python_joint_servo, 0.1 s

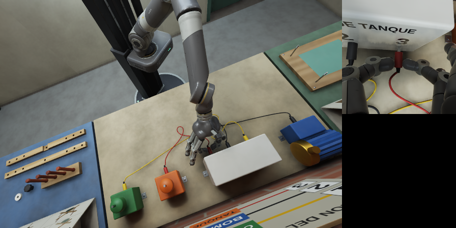R joints -9 40 -50 97 31 27 66, 671 -384 47, 38 -47 -80, -64 -76 14, 14, tips 0 -20 158, 30 95 176, 0 17 161, -30 95 177. Torso joints 614. Base. Camera 686 -518 761, -33 26 -91, 85 50 -16
arm.servo_j([-0.164, 0.707, -0.878, 1.689, 0.545, 0.466, 1.150])
arm.gripper.move(0.014)
arm.move_thumb(0.000, -0.020, 0.158)
arm.move_index(0.030, 0.095, 0.176)
arm.move_middle(0.000, 0.017, 0.161)
arm.move_ring(-0.030, 0.095, 0.177)
torso.move(0.614)
base.move(0.000, 0.000, 0.000)

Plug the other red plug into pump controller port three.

arm.gripper.move(0.016)
arm.move_thumb(0.000, -0.020, 0.157)
arm.move_index(0.030, 0.107, 0.170)
arm.move_middle(0.000, 0.019, 0.161)
arm.move_ring(-0.030, 0.107, 0.170)
